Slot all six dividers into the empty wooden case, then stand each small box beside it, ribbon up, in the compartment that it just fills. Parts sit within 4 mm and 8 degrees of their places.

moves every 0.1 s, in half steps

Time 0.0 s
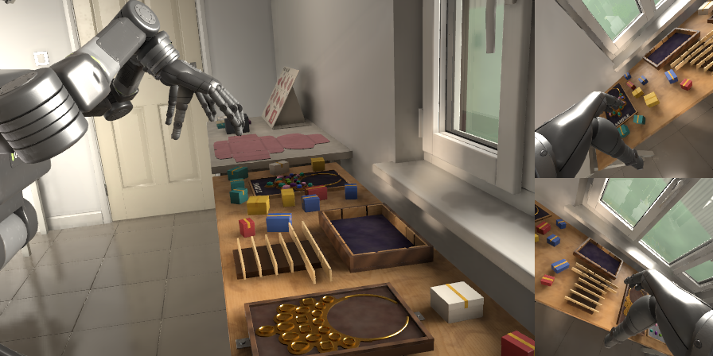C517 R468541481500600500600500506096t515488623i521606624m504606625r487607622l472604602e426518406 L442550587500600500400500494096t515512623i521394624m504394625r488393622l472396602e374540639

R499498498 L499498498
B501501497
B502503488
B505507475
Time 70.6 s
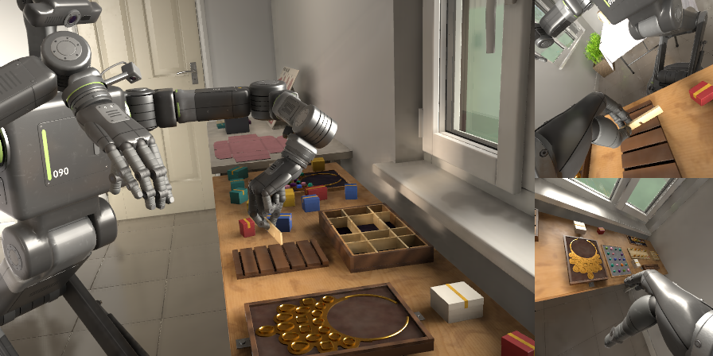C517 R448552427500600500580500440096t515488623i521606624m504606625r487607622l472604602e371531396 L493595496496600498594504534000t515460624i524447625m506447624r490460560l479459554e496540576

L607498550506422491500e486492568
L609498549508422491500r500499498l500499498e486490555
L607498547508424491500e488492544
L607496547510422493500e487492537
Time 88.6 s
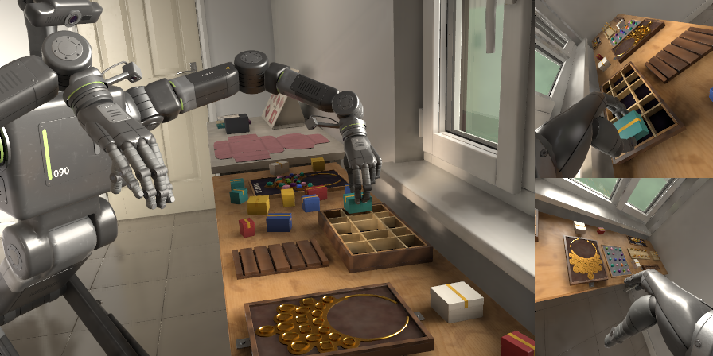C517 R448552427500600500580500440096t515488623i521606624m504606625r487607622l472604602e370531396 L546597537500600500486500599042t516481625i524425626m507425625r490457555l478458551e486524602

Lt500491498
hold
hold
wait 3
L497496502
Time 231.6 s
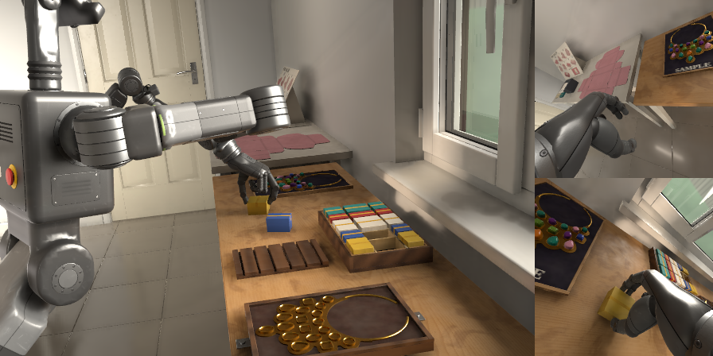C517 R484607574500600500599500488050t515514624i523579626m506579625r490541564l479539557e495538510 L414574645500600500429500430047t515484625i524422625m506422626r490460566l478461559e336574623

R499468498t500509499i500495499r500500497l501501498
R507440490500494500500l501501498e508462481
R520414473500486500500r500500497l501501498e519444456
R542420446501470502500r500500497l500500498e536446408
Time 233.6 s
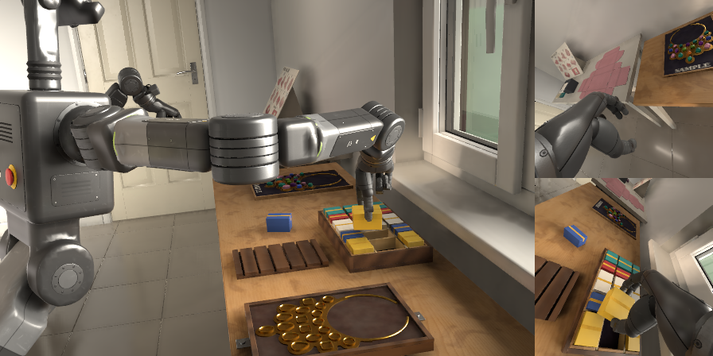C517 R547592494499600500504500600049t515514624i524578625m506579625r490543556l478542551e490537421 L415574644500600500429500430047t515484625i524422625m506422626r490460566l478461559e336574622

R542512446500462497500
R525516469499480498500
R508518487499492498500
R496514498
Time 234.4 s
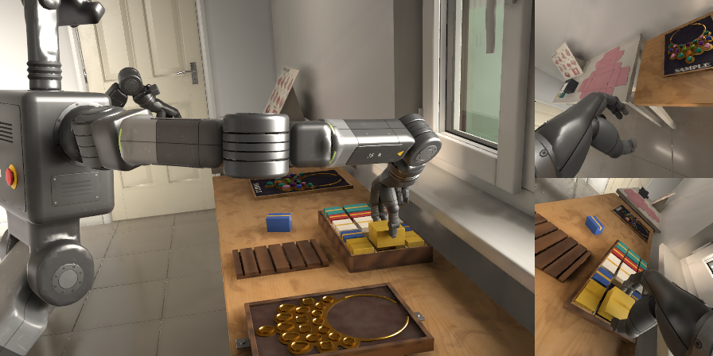C517 R553597486500600500487500599049t515514624i524578625m506579625r490543556l478542551e493538426 L415574644500600500429500430047t515484625i524422625m506422626r490460566l478461559e336574622

hold
hold
hold
hold
R496496501
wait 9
R498498501502500499500
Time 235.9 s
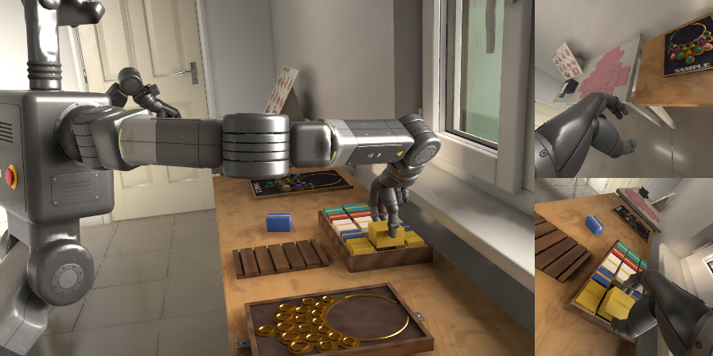C517 R553598487500600500487500599049t515514624i524578625m506579625r490543556l478542551e493538426 L415574644500600500429500430047t515484625i524422625m506422626r490460566l478461559e336574623

R498500501
R497502500500500497500
R497504500
R497506500
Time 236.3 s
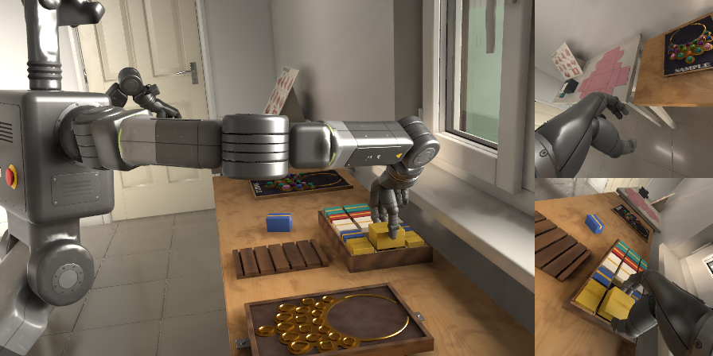C517 R553599487501600501487500599049t515514624i524578625m506579625r490543556l478542551e493538425 L415574644500600500429500430047t515484625i524422625m506422626r490460566l478461559e336574623

R497506500
R497506500
R497508500
R497508500
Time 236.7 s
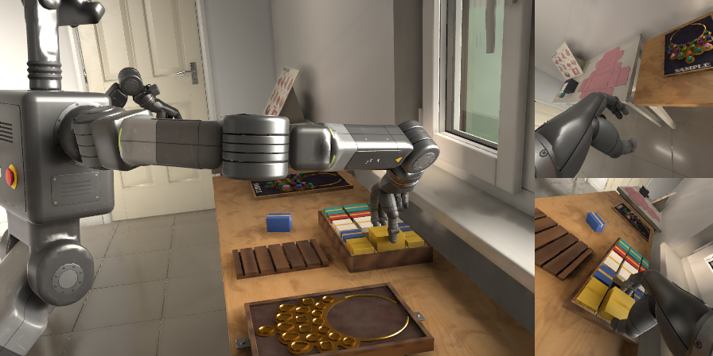C517 R553601486501600501487500599049t515514624i524578625m506579625r490543556l478542551e493538426 L415574644500600500429500430047t515484625i524422625m506422626r490460566l478461559e336574623

R498508501
R498508501
R497510500
R499510498e502494503
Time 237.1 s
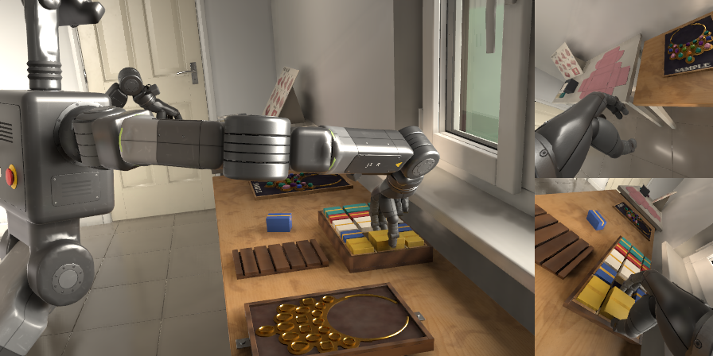C517 R553603487501600501487500599049t515514624i524578625m506579625r490543556l478542551e493539426 L415574644500600500429500430047t515484625i524422626m506422626r490460566l478461559e336574623

R499508498
hold
hold
R497498500
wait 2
Rt501505500i500498500m500497500
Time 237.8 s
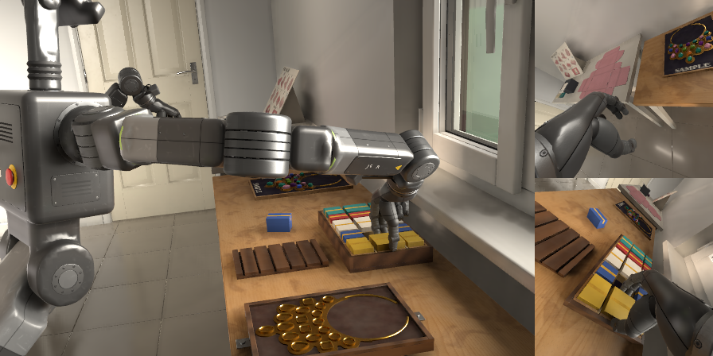C517 R553604487502600501487500599050t515514624i524578625m506579625r490543556l478542551e494538427 L415574644500600500429500430047t515484625i524422625m506422626r490460566l478461559e336574623

R497496500t500501500i500500501m500500501
Rt500499500i500501500m500501500
Rt500499500i500502500m500502500
R497494500t500498500m500503500
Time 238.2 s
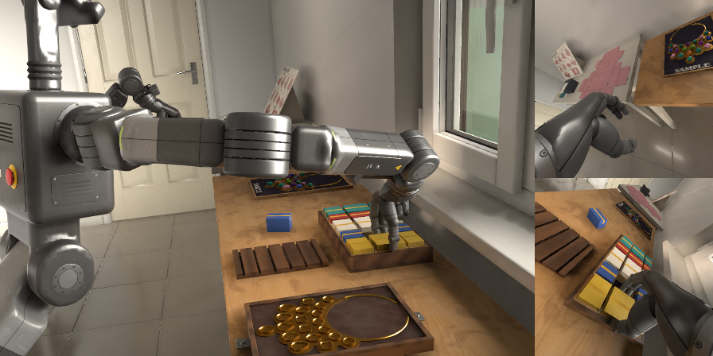C517 R553604486501600501487500599053t515512624i524580625m506580626r490543556l478542551e494538427 L415574644500600500429500430047t515484625i524422625m506422626r490460566l478461559e336574623

R497486500t500497500i500503500m500503500
R497464502t500497500i500503500m500503500
R490446507t500498500r500500503l501498503
R462444533500504500500r500499504l501497504
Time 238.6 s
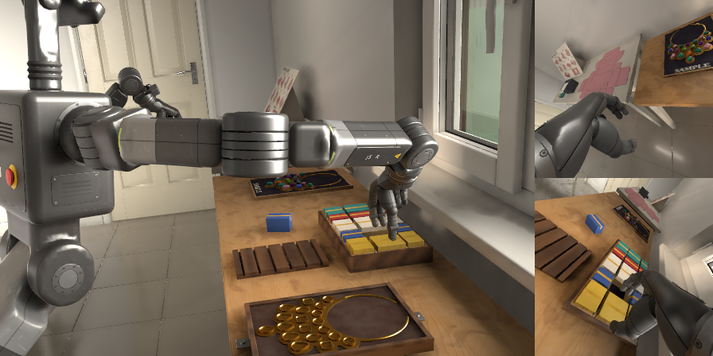C517 R552597488502600501487500599059t515509624i524583625m506583626r490542558l478541552e493537425 L415573644500600500429500430047t515484625i524422625m506422626r490460566l478461559e336574623

R431458561500510500500t500504500i500497500m500496500r500498510l501497508
R410476584500514500500t500506500i500495500m500494500
R402490590500516500500r500499505
R399496592501516502500t500504500i500495500m500496499
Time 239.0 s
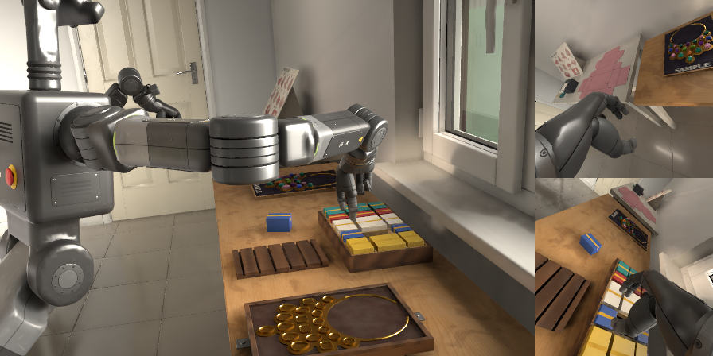C517 R537593502502600500495500600050t515514624i524579625m506578626r490540566l479539559e489537421 L415574644500600500429500430047t515484625i524422625m506422626r490460566l478461559e336574623

R398496593501518502500t500501500i500499500m500498499
R398498591500518503500t500505499i499497499m500496499r500500499l500500499
R398498593501516502500t500501500i500499500m500499500r501500500l500500501e524486532
R402500590501516502500t500502500i500498500m500499500r501500500l500501500e528480541
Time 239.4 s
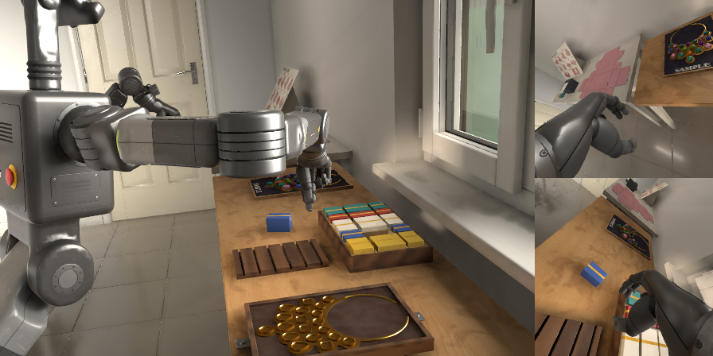C517 R514593523501600500508500600043t515517624i524576625m506575625r490540566l479539559e492536424 L415573644500600500429500430047t515484625i524422625m506422626r490460566l478461559e336574623

R406502585501516502500i500500501m500501500r500500501l500500501e533478558
R420510570501514502500
R441514554501510502500
R461522534501508502500
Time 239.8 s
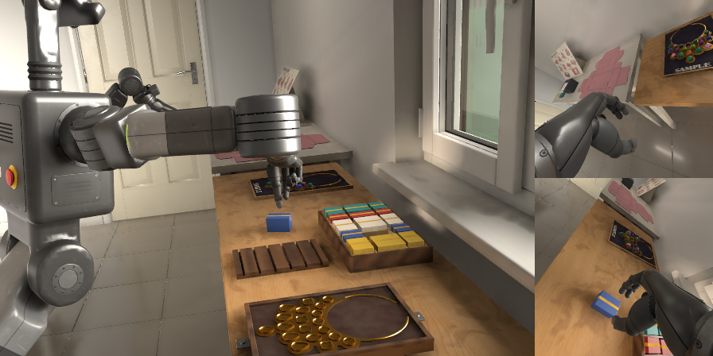C517 R500596536500600500516500599043t515518624i524576626m506576625r490540566l478539560e498533435 L415574645500600500429500430047t515484625i524422625m506422626r490460566l478461559e336574623

R479522515
R491518504
R497510500
R499504498
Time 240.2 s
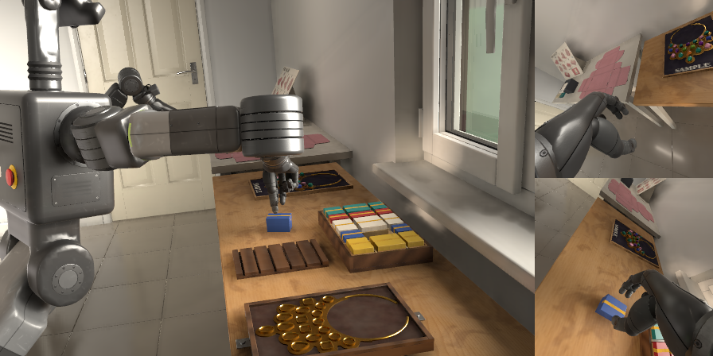C517 R498600539500600500518500598043t515518624i523576626m506576625r490540566l478539560e499534438 L415574644500600500429500430047t515484625i524422626m506422626r490460566l478461559e336574623

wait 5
R500498500
hold
hold
R499498498
hold
hold
R499508498
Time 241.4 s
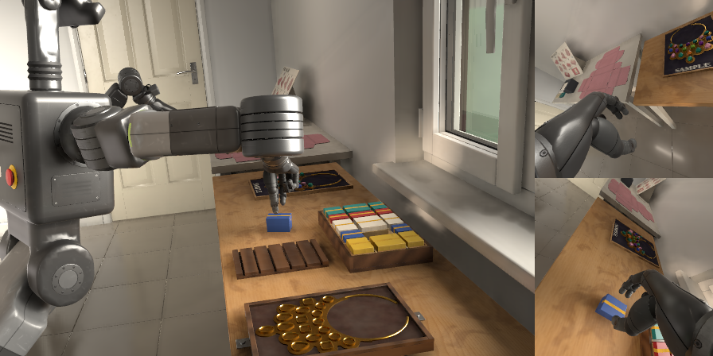C517 R498600539500600500518500598043t515518624i523576626m506576625r490540566l478539560e499534438 L415574644500600500429500430047t515484625i524422625m506422626r490460566l478461559e336574623

R500518500
R500528500
R500530500t500503500i500495499m500498500
R499524498t500505500i500493499m500496500
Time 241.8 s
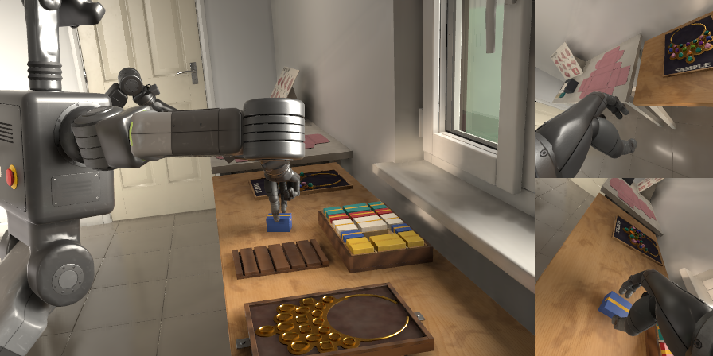C517 R498606539500600500518500598040t515519624i523573625m506575625r490540566l478539560e500535439 L415574645500600500429500430047t515484625i524422625m506422626r490460566l478461559e336574623

R499516498
Rt500504500i500499500m500496500
Rt500499500i500501500m500496500
Rt500501500m500501500
Rt500505499i500497500m500499500r500500499l501500499
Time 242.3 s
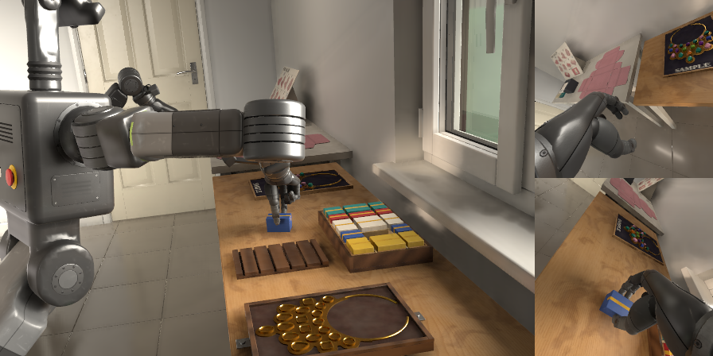C517 R498607539500600500518500598037t515520625i524572625m506572625r490540566l478539560e500536440 L415574644500600500429500430047t515484625i524422625m506422626r490460566l478461559e336574623

Rt501510498i500495499m500497499r500500497l501500497
R497488500
R497468500m500496499r500500497l501500497
R508442494r500500497l501501497
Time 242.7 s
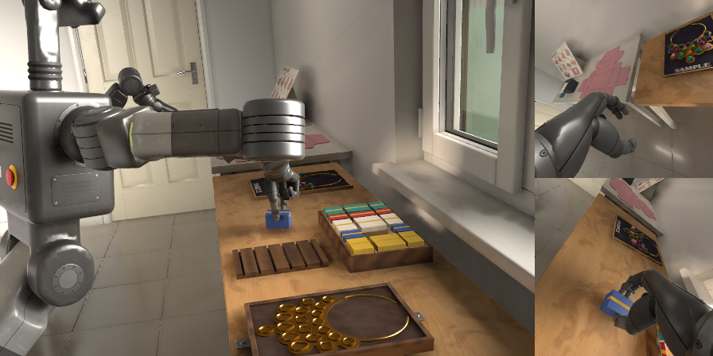C517 R498604539500600500518500598034t515522624i524571625m507571625r490540563l479539557e500536439 L415574645500600500429500430047t515484625i524422625m506422626r490460566l478461559e336574623

R524416482500496500500r500500497e486474468
R550420460500492500500r500500497l500500498
R582452439500486500500r500500497l500500498
R604484423498482501500
